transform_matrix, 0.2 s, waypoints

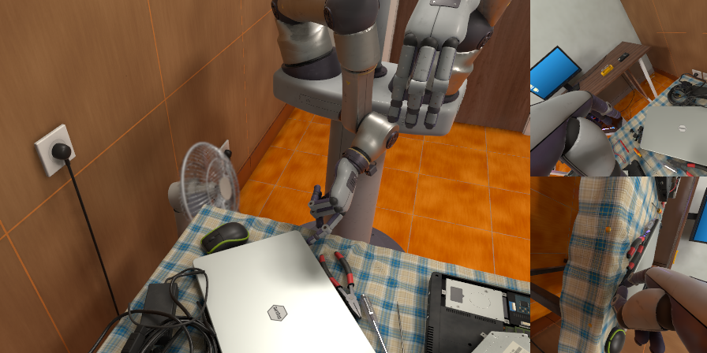R 393 2 37, 36 -77 -52, 84 51 -18, 0, tips 36 86 104, 29 124 132, 6 28 83, -11 24 77. L 503 202 427, 0 0 -100, -100 -4 0, 106, tips 17 12 136, 28 -115 137, 6 -116 138, -18 -116 134. Camera 1082 288 703, -70 -39 -60, -48 88 -2
right matrix: -0.404 0.841 0.360 0.393 0.376 0.512 -0.772 0.002 -0.834 -0.177 -0.523 0.037; gripper: 0.000; thumb: 0.036 0.086 0.104; index: 0.029 0.124 0.132; middle: 0.006 0.028 0.083; ring: -0.011 0.024 0.077
left matrix: 0.044 -0.999 0.000 0.503 -0.999 -0.044 0.000 0.202 0.000 0.000 -1.000 0.427; gripper: 0.106; thumb: 0.017 0.012 0.136; index: 0.028 -0.115 0.137; middle: 0.006 -0.116 0.138; ring: -0.018 -0.116 0.134

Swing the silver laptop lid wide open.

right matrix: -0.404 0.841 0.361 0.395 0.377 0.512 -0.772 0.000 -0.834 -0.176 -0.523 0.033; middle: 0.005 0.027 0.084
left matrix: 0.043 -0.999 0.000 0.503 -0.999 -0.043 0.000 0.202 0.000 0.000 -1.000 0.427
